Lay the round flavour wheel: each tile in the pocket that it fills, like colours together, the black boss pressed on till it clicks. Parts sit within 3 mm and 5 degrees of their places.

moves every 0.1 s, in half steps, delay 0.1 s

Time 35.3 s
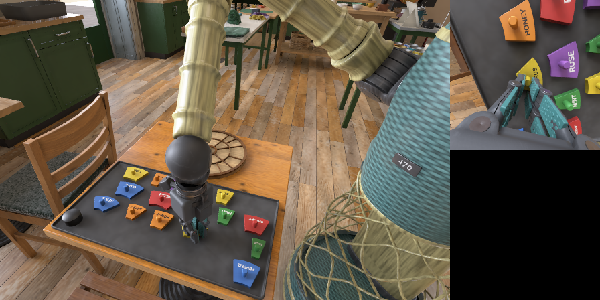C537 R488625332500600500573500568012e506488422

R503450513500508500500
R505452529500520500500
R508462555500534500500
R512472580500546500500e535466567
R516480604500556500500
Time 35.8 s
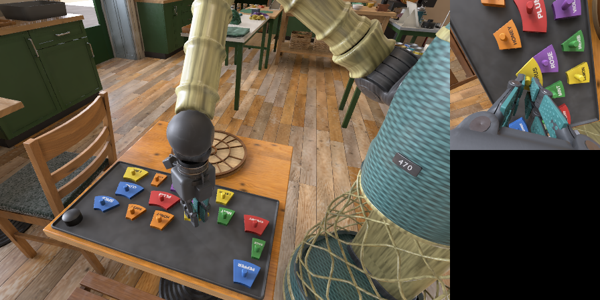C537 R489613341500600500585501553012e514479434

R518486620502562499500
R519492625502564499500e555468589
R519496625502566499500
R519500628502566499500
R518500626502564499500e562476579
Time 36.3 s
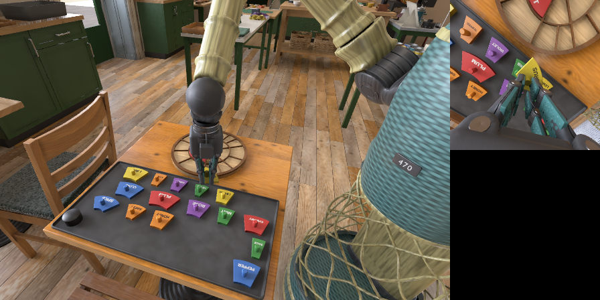C537 R493611370500600499600500503012e526472454

R518498626502564499500e565482579
R518500626503564498500e567480569
R517502612504560499500e561480551
R513506591503552500500
R508514565503540500500
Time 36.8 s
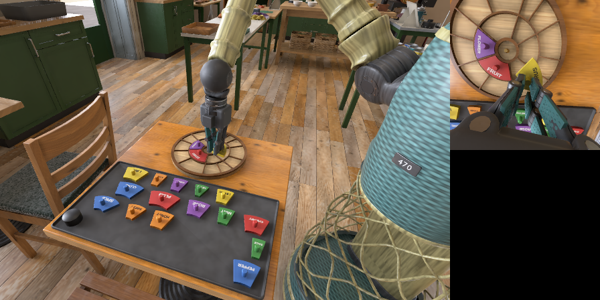C537 R498611406500600499581499442012e546466477

R505522542502528499500
R502530519502516499500
R501532507
R501524502503502500500
R500510500
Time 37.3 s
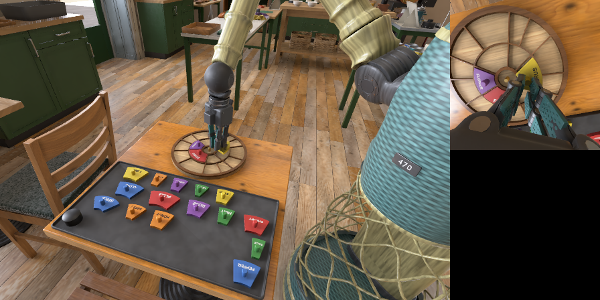C537 R499618414500600500569499428012e544466474

R502502499
Re500506510
hold
hold
R499504498
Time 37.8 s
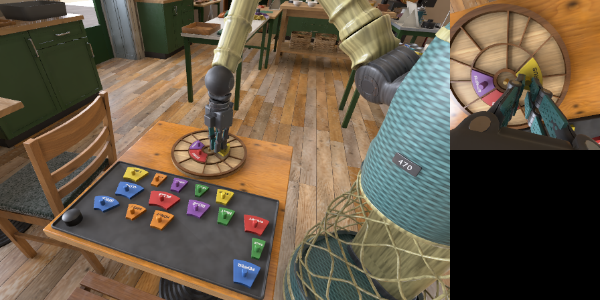C537 R500619414500600500569500428012e544467474

R499508498
R499510498
R499510498
R502512499
R502514499
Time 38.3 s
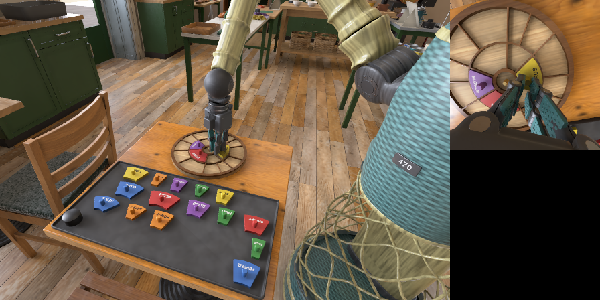C537 R499622414500600500569500428012e541468472

R502510499
hold
R500500500
hold
hold
hold
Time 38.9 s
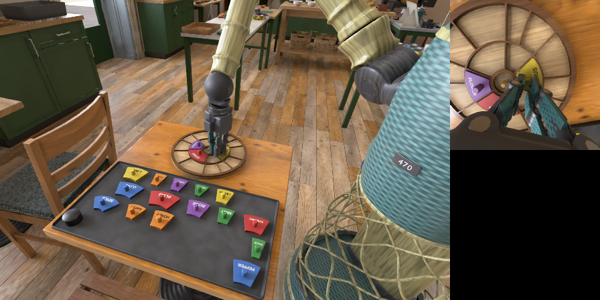C537 R499623414500600500569500428012e540468472

R500500500500500500510
hold
hold
hold
R502488499
R502470499
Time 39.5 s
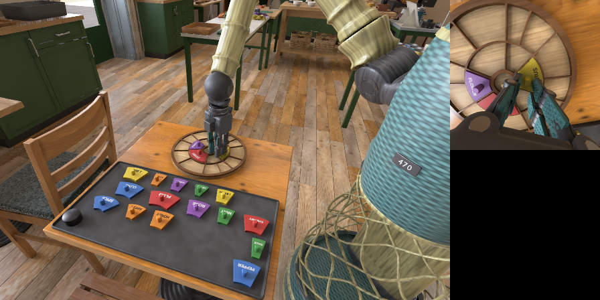C537 R499623414500600500569500428022e541468472

R499460493500506500500
R495460484500514500500e518484501
R486470463500526500508e500482474
R477486442500540500500e476480437
R469496422500552500500
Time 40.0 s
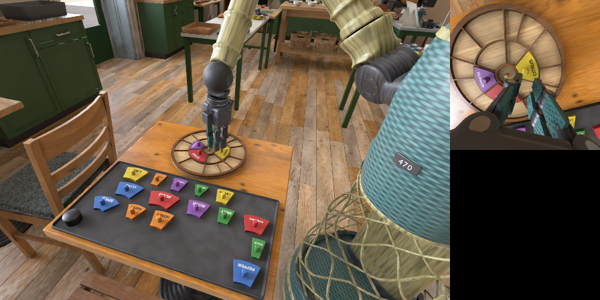C537 R498615410500600500561500421025e544464471

R463498404500558500500
R461498396500562500500
R462498393498564501500e463490379
R463502402498562501500
R467506416497556500500
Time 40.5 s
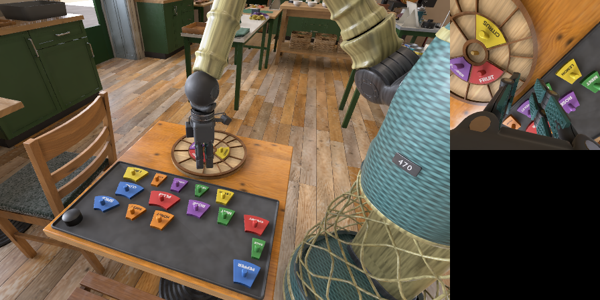C537 R487614382500600501504501400030e531459433

R475514436498546501500
R485522458498532501500
R493522478498518501500
R495514491498508501500
R500506500
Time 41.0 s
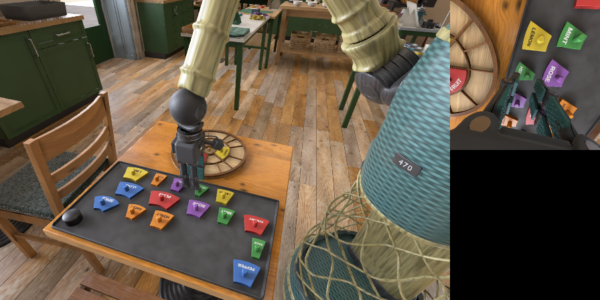C537 R482619369500600501473501404030e527461417

hold
hold
R500500500
hold
R503508500
R504524502
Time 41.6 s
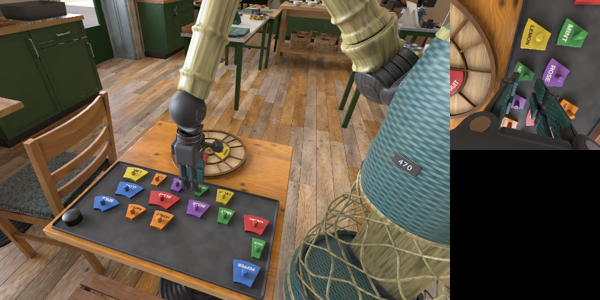C537 R482620369500600500472500404030e526461417

R504530502
R501524502e486514496
R501512502
hold
R502500499
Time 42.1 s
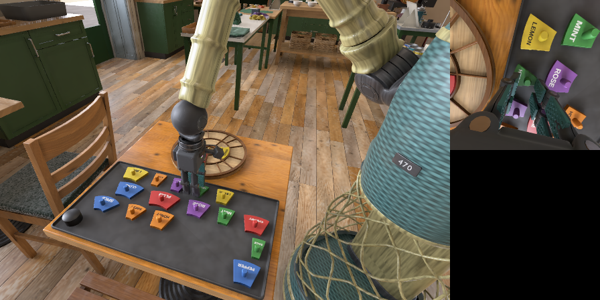C537 R483625370500600500472500404030e524464415

R502500499500500500470
hold
hold
hold
hold
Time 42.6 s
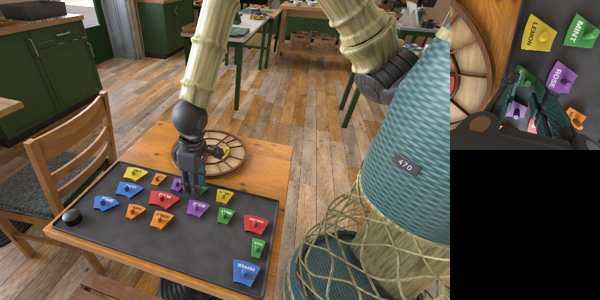C537 R483626370500600500472500404020e524464415

hold
hold
hold
R500480500
R500460500500502500500
R503450510500506500500
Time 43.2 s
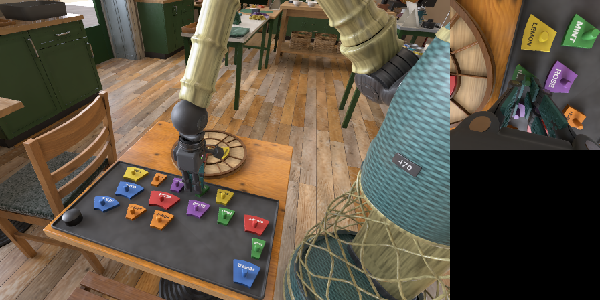C537 R483623370500600500472500404012e526461417

R507452525500510500500
R513462549500516500500
R520472571500522500500e538472552
R526482591500528500500
R527488606502532499500
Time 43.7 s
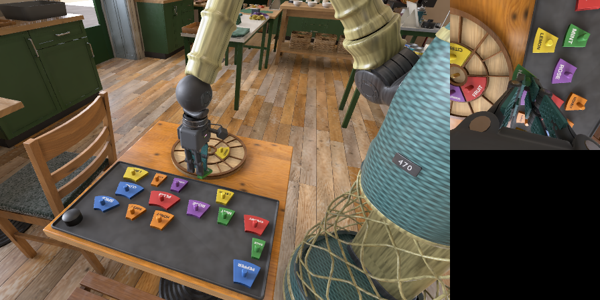C537 R486612382499600499458499409012e537453429

R528494610502534499500
R528498610502532499500e539484553
R529500612502532499500e538488554
R528500610502532499500e536488548
R525502597503530500500e528490536
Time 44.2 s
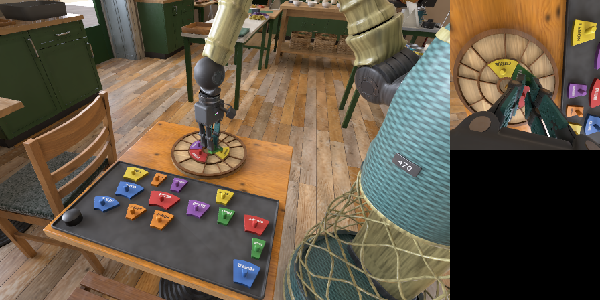C537 R494611413500600499433499426012e548449445

R520506581503526500500e519494524
R515516557502520499500
R510524535502514499500
R504532518503508500500
R501532504
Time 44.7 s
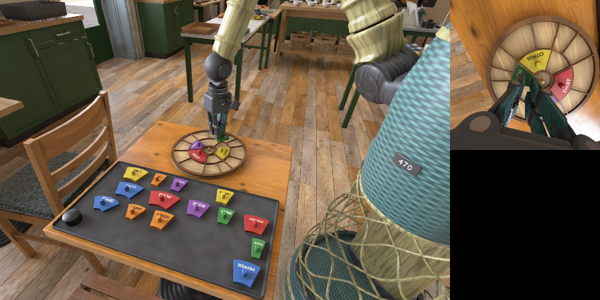C537 R499616429500600500420500440012e547450448

R500522500
R500510500
hold
hold
hold
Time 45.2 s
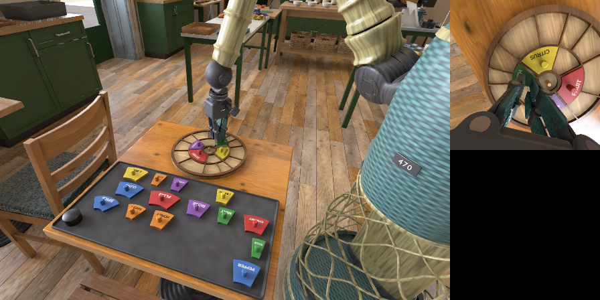C537 R499620430500600500419500441012e544452446

hold
R500504500
R499508498
R500508497
R500508497
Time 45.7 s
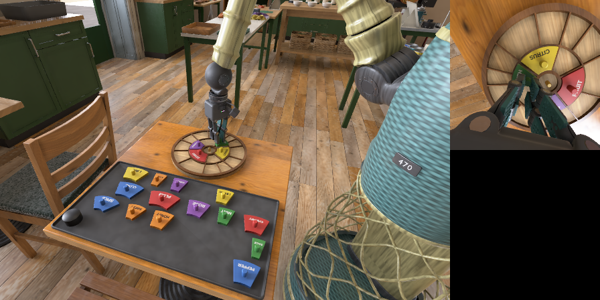C537 R498621429500600500419500441012e543452445

R502512499
R500514500
R500510500
hold
hold
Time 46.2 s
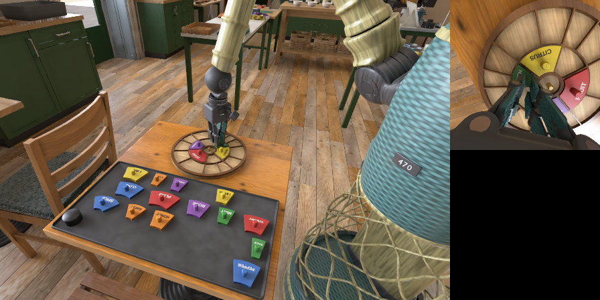C537 R498624429500600500419500441012e540454444

R502500499500502500510
hold
R500500500
hold
R500488500
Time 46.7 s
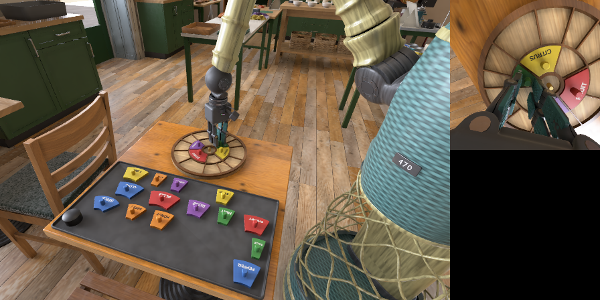C537 R498624429500600500419500442022e540454444

R502470499
R495460494
R486460486e530486519
R468470472500500500508e512496509
R450484456
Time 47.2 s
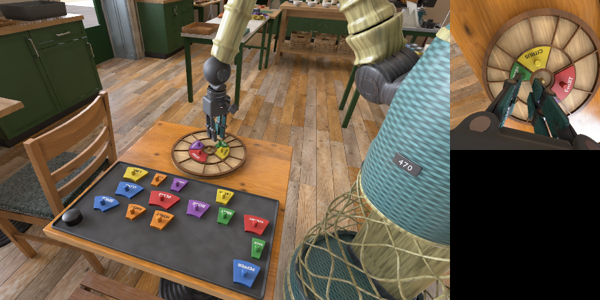C537 R496616427500600500419500441022e546450446

R431494438
R417498423
R409498416e446530461
R406500416e446534464
R404500417e448538457
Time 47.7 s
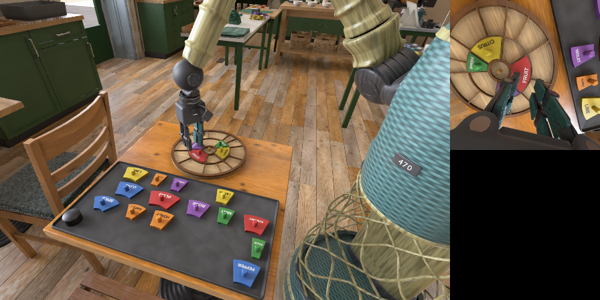C537 R473614406500600501419501442030e534457435

R405500415498502501500e449540451
R405498415e449540451
R406498416e450542450
R406500416e451548447
R406502416e452552446
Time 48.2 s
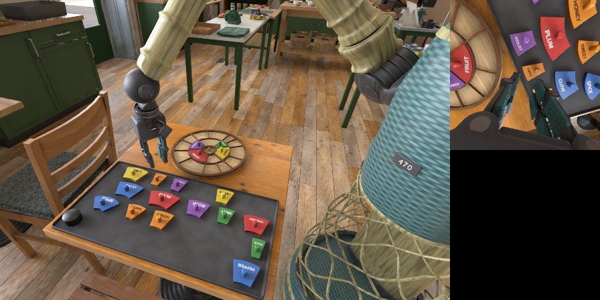C537 R447614383501600500418501442030e520469421

R405500415e454554445
R405500415e456558441
R412502424e460558445
R425506434500502503500e464556452
R444512452
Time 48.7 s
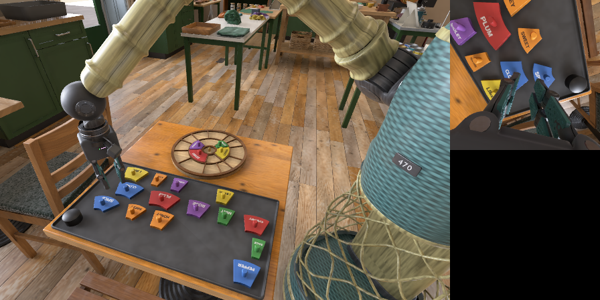C537 R423615362501600500418501443030e508484406

R465522469
R482524484
R491516495
R497506500
hold
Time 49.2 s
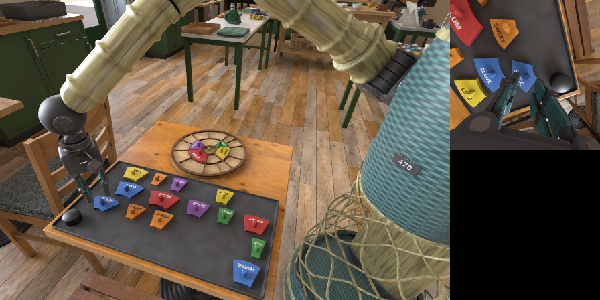C537 R417620357500600500418500443030e504491402

hold
R503516500
R504534499
R504532499
R502518499
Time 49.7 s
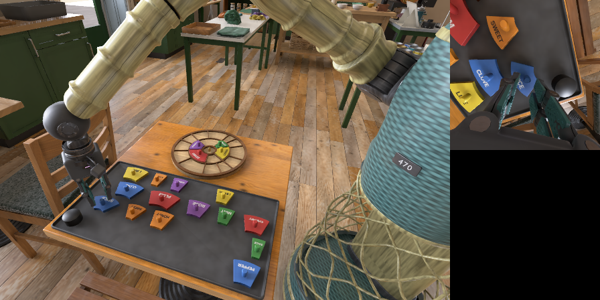C537 R418625357500600500418500443030e503493401

R502506499
hold
R500500500500500500470
hold
hold
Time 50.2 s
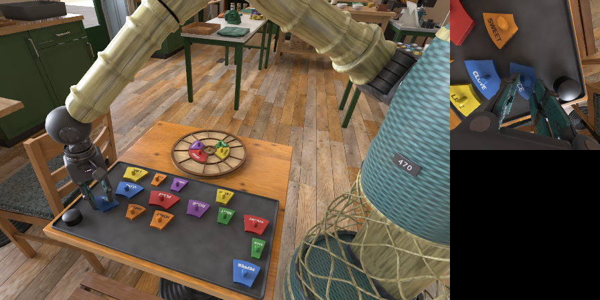C537 R418626357500600500418500443018e503494401

R502498499
hold
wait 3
R500480500
R501460502
R509448508500498500500
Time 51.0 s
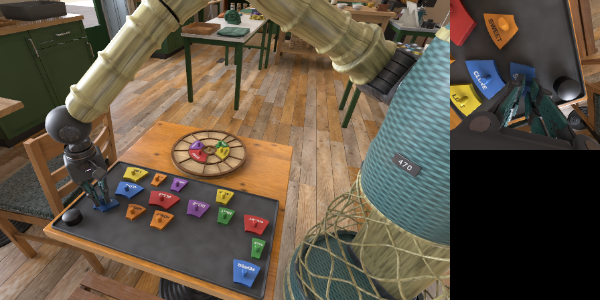C537 R418623357500600500418500443012e504491401

R520450520500496500500e519460528
R535460538500494500500e525454544
R552472556500494500500e529450553
R567480572500492497500
R577484585500490497500
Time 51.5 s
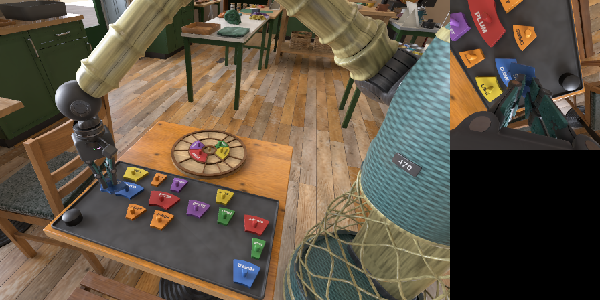C537 R427613367499600500421499439012e512478413

R582492588502490499500
R582496588502490499500e543454571
R582500588502490499500e543462573
R580500589500490497500e544464572
R580500589500490497500e546466568
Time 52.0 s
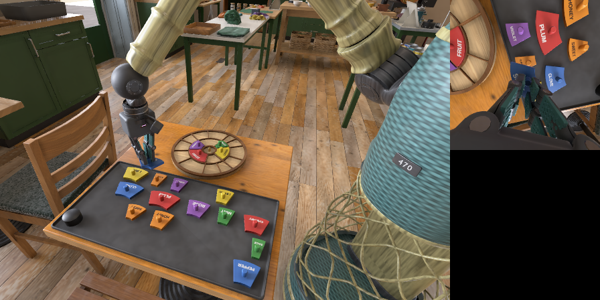C537 R447611389499600500426499433012e522467429

R582498588502490499500e549468566
R582500588502490499500e551472564
R582500588502490499500e552474563
R579500588502490499500e554476562
R578500586502490499500e554478559
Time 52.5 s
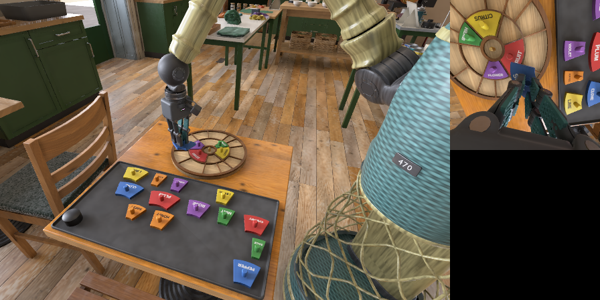C537 R471611415499600499434499425012e539457451

R571502577502492499500e548484551
R561506564502494499500e539490540
R541516546502494499500
R525524529502496499500
R511532514
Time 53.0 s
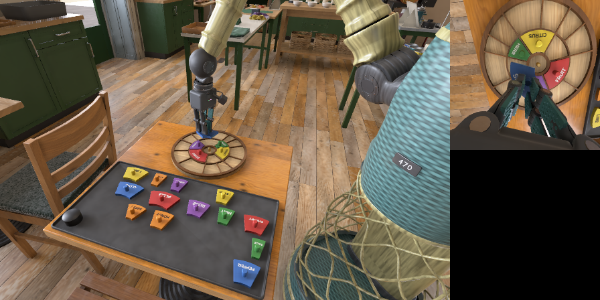C537 R487613432499600499439499421012e547456461

R504532505502498499500
R500522500
R500510500
hold
R502500499
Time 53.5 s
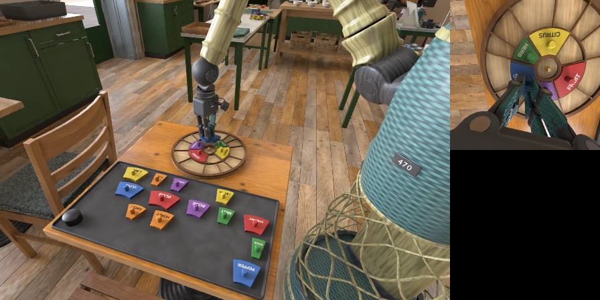C537 R488620434500600500440500420012e543458459

hold
hold
R500504500
R500508500
R499510498
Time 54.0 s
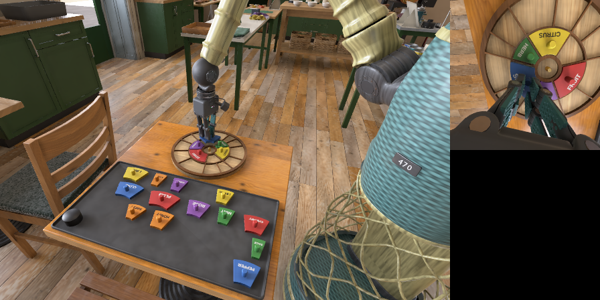C537 R488620434500600500440500420012e542458459

R500508497
R502512499
R502514499
R500510500
hold
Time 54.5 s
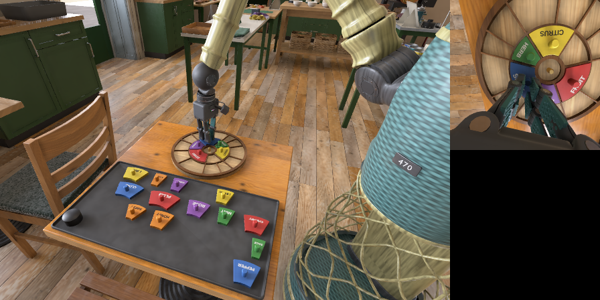C537 R488624433500600500440500420012e540460457

hold
R500500500500500500510
hold
hold
hold
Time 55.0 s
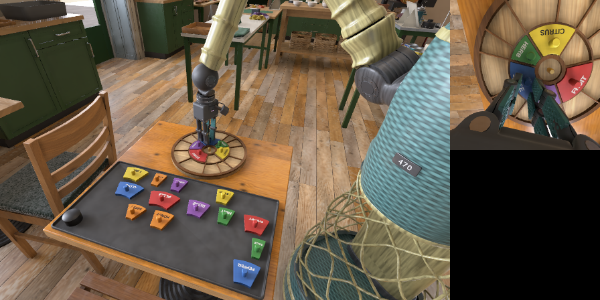C537 R488624434500600500440500420022e540460458

R502496499
R502480499e517490509
R500464497500502500500e528482513
R496458488500506500500e527480505
R487462474500510500508e516482488
